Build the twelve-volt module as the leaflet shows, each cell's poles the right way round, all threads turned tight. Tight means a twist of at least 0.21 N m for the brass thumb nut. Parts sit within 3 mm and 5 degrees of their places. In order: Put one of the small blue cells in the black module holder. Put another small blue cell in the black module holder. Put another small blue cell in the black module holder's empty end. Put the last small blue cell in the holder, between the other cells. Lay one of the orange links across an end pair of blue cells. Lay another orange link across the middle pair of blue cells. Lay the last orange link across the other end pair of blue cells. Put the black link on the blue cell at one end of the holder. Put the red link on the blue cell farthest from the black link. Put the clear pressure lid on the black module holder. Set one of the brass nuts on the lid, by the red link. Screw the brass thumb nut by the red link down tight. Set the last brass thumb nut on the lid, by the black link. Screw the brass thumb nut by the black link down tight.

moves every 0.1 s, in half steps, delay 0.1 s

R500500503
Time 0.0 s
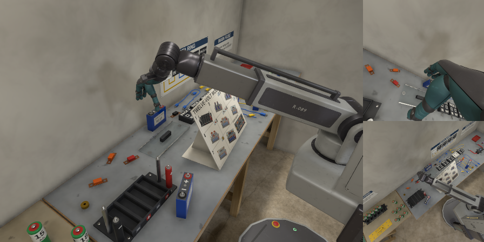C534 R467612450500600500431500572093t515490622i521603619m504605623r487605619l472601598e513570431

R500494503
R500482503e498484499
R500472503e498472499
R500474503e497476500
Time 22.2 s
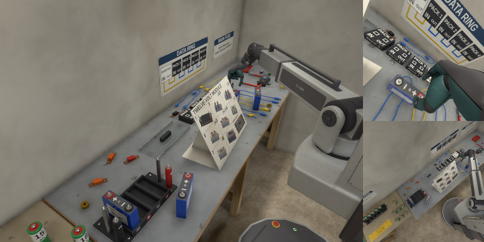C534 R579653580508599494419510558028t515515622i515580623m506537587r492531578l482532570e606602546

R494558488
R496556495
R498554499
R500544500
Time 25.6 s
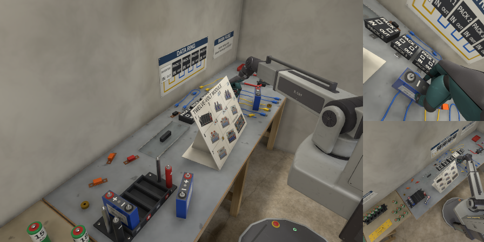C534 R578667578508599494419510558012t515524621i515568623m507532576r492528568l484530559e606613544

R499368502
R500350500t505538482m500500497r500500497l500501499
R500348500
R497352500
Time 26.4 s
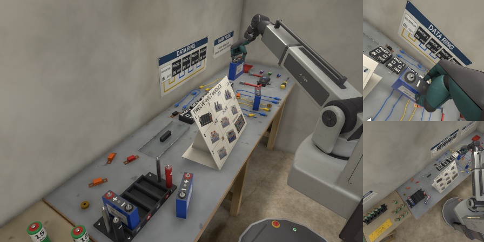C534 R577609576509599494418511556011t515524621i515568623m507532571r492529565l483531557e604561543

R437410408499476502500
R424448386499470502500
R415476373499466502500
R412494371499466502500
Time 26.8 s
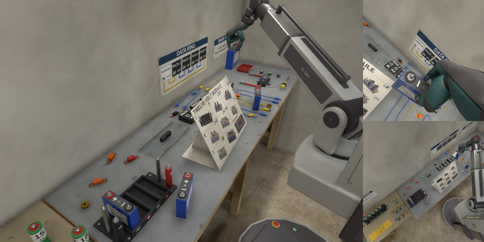C534 R563593554509600496408509539011t515524621i515568623m507532570r492529565l483531557e593551526

R410500367499464504500
R410498367499464504500
R413496369499466502500
R412496368499464502500
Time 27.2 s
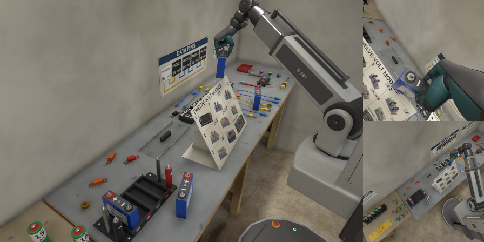C534 R543593525508600499401508514011t515524621i515568623m507532570r492529565l483531557e578552505

R410498367499464502500
R409498368499464502500
R410496370499464502500
R412494368496466502500
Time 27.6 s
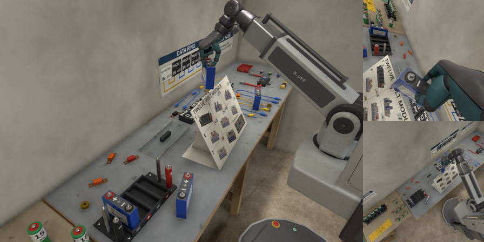C534 R524594495508600502401508487011t515524621i515568623m507532570r492529565l483531557e561553485

R412494368497466500500
R410496370499464502500
R410496370499464502500
R410496370499464502500
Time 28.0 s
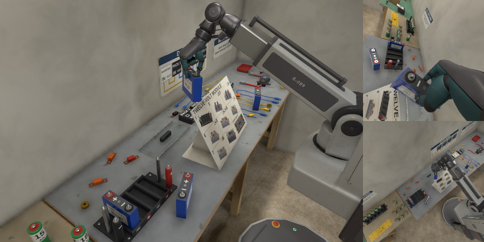C534 R505593466508600504408509461011t515524621i515568623m507532570r492529565l483531557e542552466

R412496371499466502500
R412496368497466500500
R410496370497464500500
R410500370500464500500
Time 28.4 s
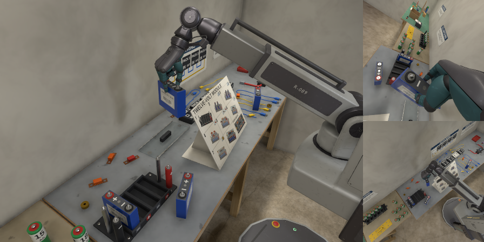C534 R486593436507600506422509438011t515524621i515568623m507532570r492529565l483531557e521551446

R414510375500466500500
R422530387499470502500
R437560408497476500500
R455582435498484499500
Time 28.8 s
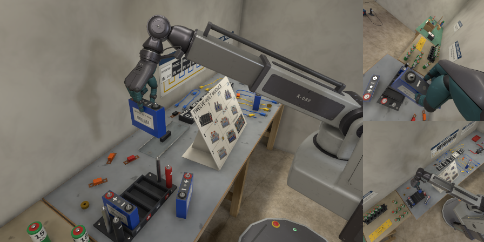C534 R468599410506599509439511421011t515524621i515568623m507532570r492529565l483531557e501556428

R471596461500490500500
R485600483499494502500
R495596494
R498594499
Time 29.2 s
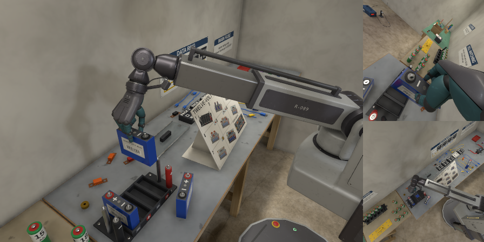C534 R463621402506599509445511417011t515524621i515568623m507532570r492529565l483531557e496575423

R499592502
R500590503
R500588503
R500582503
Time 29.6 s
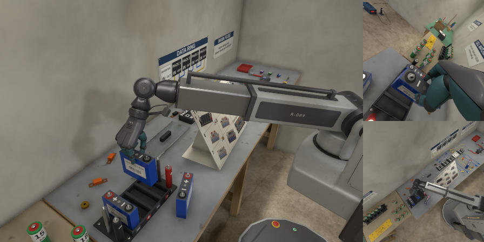C534 R462642402506599508445510417011t515524621i515568623m507532570r492529565l483531557e497594423

R502572501
R502548501
R502516501
hold
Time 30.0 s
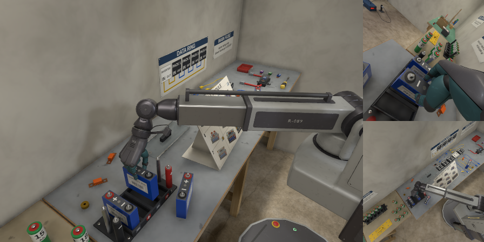C534 R462657402506599508445510417011t515524621i515568623m507532570r492529565l483531557e497605423

R502492501
hold
hold
R500492503
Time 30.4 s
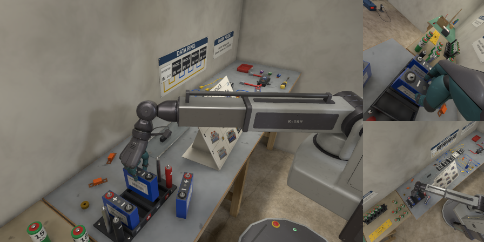C534 R462657402506599508445510417011t515524621i515568623m507532570r492529565l483531557e497605423

hold
hold
R500504503
R500514503
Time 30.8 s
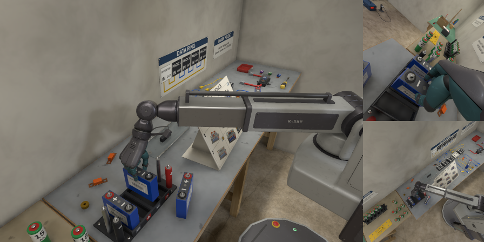C534 R462658402506599508445510417011t515524621i515568623m507532570r492529565l483531557e497605423

R499518502
R499518502
R502520501
R502520501
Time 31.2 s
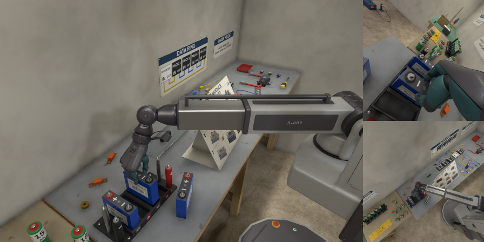C534 R462663402506599508445510417011t515524621i515568623m507532570r492529565l483531557e497610423

R502520501
R500518503
R500508503
hold
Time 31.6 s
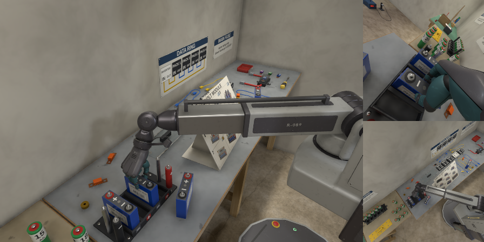C534 R462668402506599508445510417011t516524621i516568623m507532570r492529565l483531557e497614423

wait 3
R499500504t502521494i504474493
R499498504t500499500i500499500r500499500
R499496504i500501500r500499500
Rr500500499
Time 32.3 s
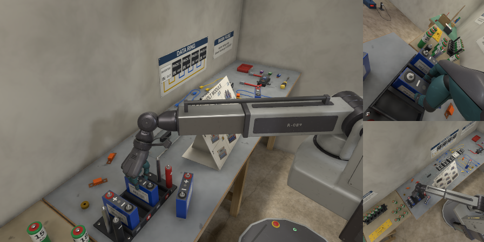C534 R462668402506599509445510417014t516522621i516570623m507532570r492528565l483531557e497614423

R502498504t500499500i499500500r500501500
hold
Rt500496500i500503500
Ri500503500
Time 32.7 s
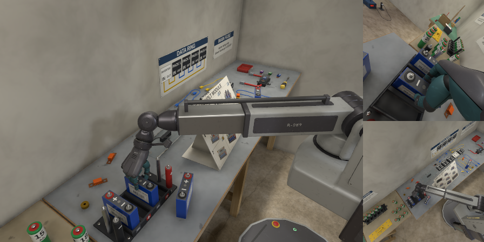C534 R462668402506599509445510417016t516521621i515572623m507532570r493529565l483531557e497614423

Ri500503499
Rt500499500m500500503r500500502l500500502
Rt500501500m500499506r499500505l500499505
Rt499502501i500500499m500502510r499499506l500500505
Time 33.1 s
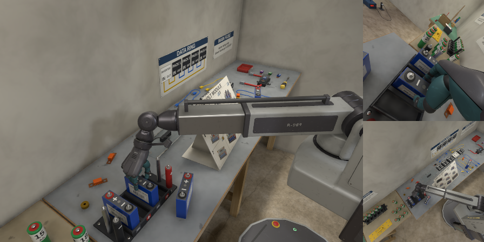C534 R462668402506599509445510417020t516518621i515575623m507532573r492529567l483531559e497614423

R500498503i500499500m500502507r499502509l500501509
R502498504m500502505l500501505
Rt500501500m500501503
R500498503m500501503r500501503l500500502
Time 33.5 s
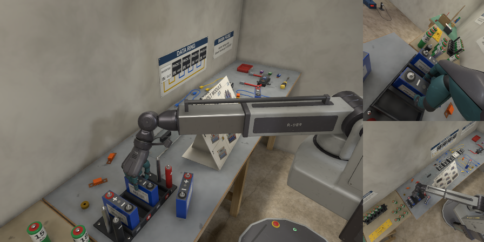C534 R463668402506599509445510417019t515520622i515574623m507534582r491531576l483532566e497614423

Rm500501503l500501505
Rm499501503
R500482503m499501503
R500452503m500501503
R502428514500504500500m500501502l500500501
